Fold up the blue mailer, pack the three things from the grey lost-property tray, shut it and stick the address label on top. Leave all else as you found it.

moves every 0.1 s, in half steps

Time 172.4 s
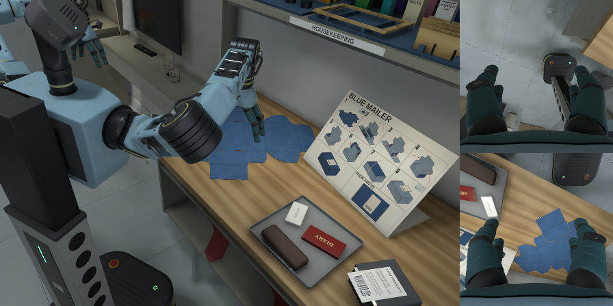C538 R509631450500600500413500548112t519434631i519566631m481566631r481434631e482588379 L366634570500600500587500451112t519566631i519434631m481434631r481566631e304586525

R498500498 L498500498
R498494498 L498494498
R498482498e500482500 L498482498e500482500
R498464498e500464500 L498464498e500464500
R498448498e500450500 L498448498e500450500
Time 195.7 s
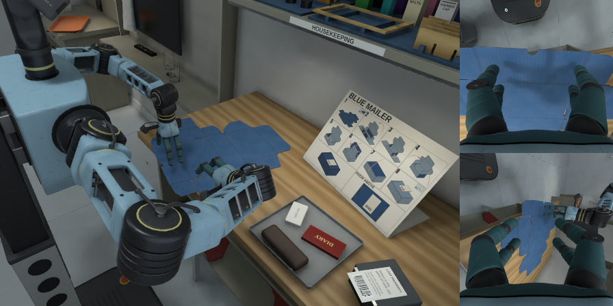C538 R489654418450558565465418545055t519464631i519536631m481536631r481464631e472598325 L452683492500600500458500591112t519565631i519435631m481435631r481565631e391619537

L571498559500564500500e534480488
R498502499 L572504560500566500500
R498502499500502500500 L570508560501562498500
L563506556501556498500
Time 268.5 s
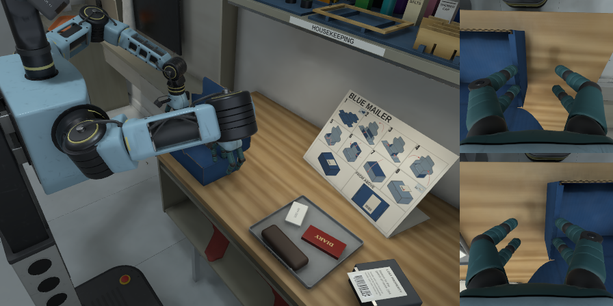C538 R502675464497600503439495579056t519464631i519537632m481537632r481465631e501587393 L457675521503600497438504579056t519536631i519464631m481464631r481536631e387590540

R503446457495500496500m500498500e496464459 L480436510503530502500i500501501
R503450417m500499499e498468423 L454432521503558502500
R502468391495500496500i500500499m500500499e501492400 L432442526505584504500
R502482391495500496500e500512397 L421452525506596502500i500500499m500499500
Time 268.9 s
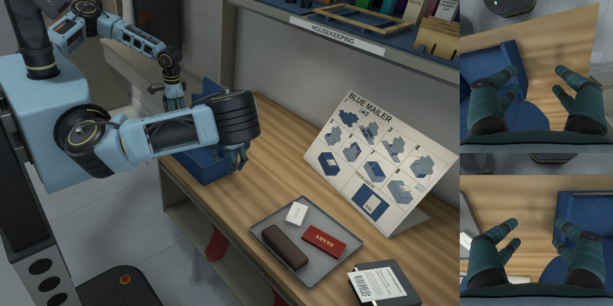C538 R503667453499600502439498579055t519464631i519536632m481535631r481465631e500582381 L451664524502600498463502593055t519536631i519464632m481465631r481536631e379586542

R504490418e498518423 L427462517504602501500
R502496454e499516459 L439474511503602500500
L449482504500602500500
L451486498498602499500
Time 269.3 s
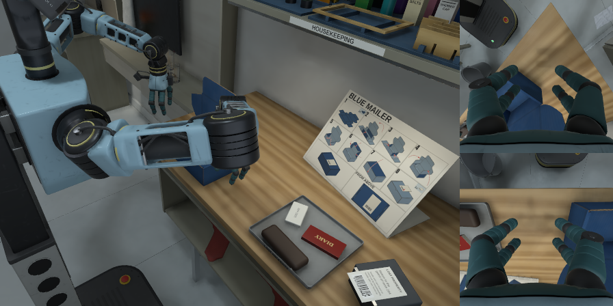C538 R503666443500600501439500579056t519464631i519536631m481536631r481465631e500585371 L441659526502600500515500599055t519536631i519465631m481464631r481536631e366586544

R498500499 L453486492498602499500
L451486488498602496500
L461488488500582497500e464502498
L476492492498550499500e481500498
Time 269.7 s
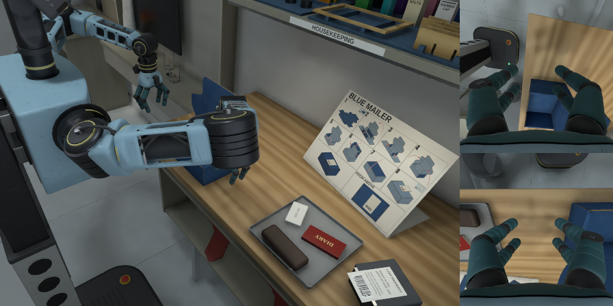C538 R503666443500600500439500579056t519464631i519536631m481536631r481465631e500585371 L433657525503600498569500573055t519536631i519465631m481464631r481536631e357588544

hold
hold
hold
hold
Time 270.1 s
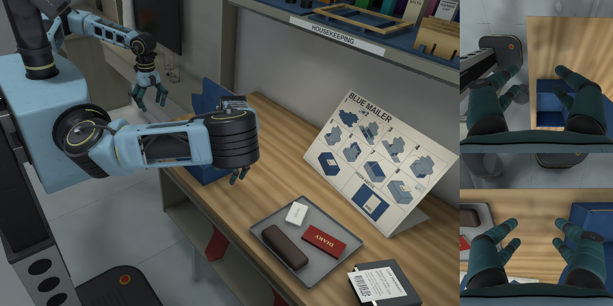C538 R503666443500600500439500579056t519464631i519536631m481536631r481465631e500585371 L432656525502600497579500561055t519536631i519465631m481464631r481536631e356588544

hold
hold
hold
L497500498
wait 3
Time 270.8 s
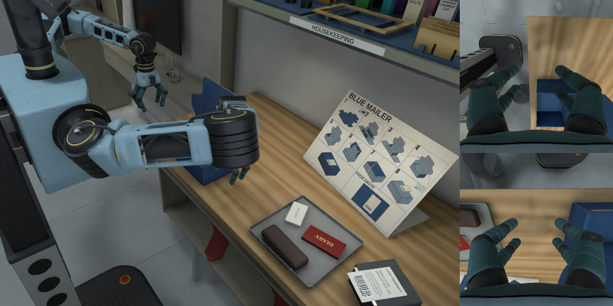C538 R503666443500600500439500579056t519464631i519536631m481536631r481465631e500585371 L431656525502600497579500562055t519536631i519465631m481464631r481536631e356588544

B501500500
B508500500
B518500500
B524500500
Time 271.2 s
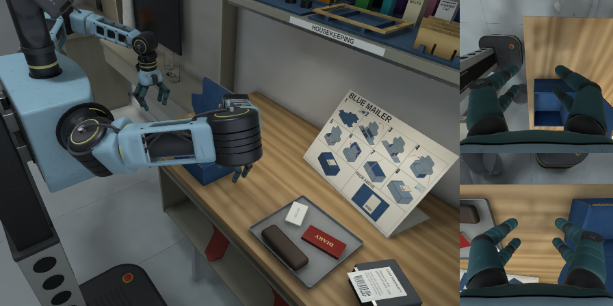C538 R505666445500600500439500579056t519464631i519536631m481536631r481465631e503585373 L433656526503600497579500562055t519536631i519465631m481464631r481536631e359588546

B522500500
B512500500
hold
hold
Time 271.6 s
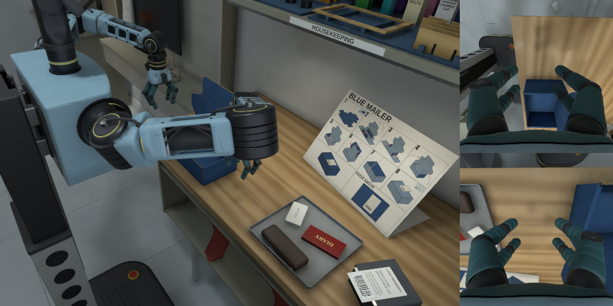C538 R512667450499600499439500579056t519464631i519536631m481536631r481465631e508585376 L440657531502600496579501562055t519536631i519465631m481464631r481536631e364588550

hold
L502500501
hold
hold
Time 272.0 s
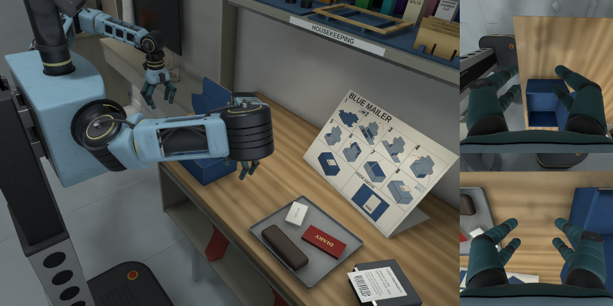C538 R511666449500600500439500579056t519464631i519536631m481536631r481465631e508585377 L439656530502600497579500562055t519536631i519465631m481464631r481536631e364588549

hold
hold
hold
hold
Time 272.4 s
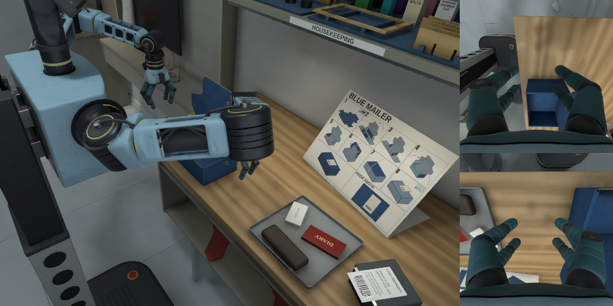C538 R511666449500600500439500579056t519464631i519536631m481536631r481465631e508585376 L438656530503600497579500562055t519536631i519465631m481464631r481536631e364588549

hold
R519504469500476500500t500496500i500504500m500504500r500495500e497516470 L499500504494492491500
R536508437500452500500e493536437 L498500509489482482500
R548512413500434500500m500504500e486540419 L497500510485476474500
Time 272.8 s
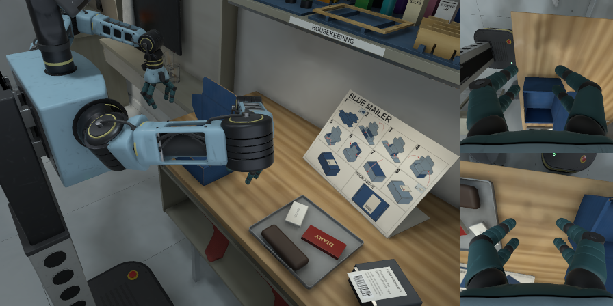C538 R515667443500600500426500568061t519461631i519539631m481538631r481461631e507587372 L439656532509599493575498566055t519536631i519465631m481464631r481536631e360590549

R550514407500428500500 L498500509485474471500
R553516407500426500500e475538423 L499500512483474469500
R555516408500426497500 L499500514482474471500
R556514407498426499500 L499502514482474471500
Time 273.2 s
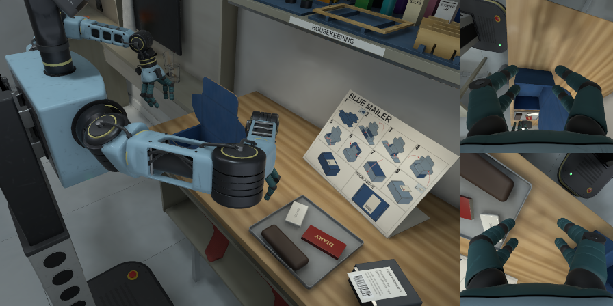C538 R523669429499600501406499535063t519460631i519539631m481540631r481460631e503594357 L439656533526596487564493576055t519536631i519465631m481464631r481536631e349595547

R556514407498426499500 L500502513483474472500
R555514408498428499500 L499502512483472472500
R555514408500428497500 L499502512483472472500
R555514408500428497500 L499500512483474469500
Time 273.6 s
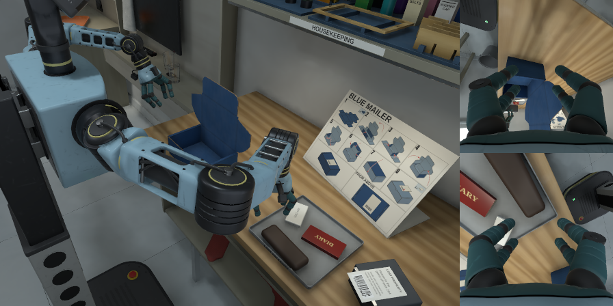C538 R534672411500600500401500486063t519460631i519540631m481540631r481460631e497599348 L440657536546587482548492587055t519536631i519465631m481464631r481536631e340600544

R552514409498428499500 L499500512485476471500
R548514413498432499500 L497500508489482482500
R542512424498440499500 L498500503494490491500
R530508450498460499500 L499500502
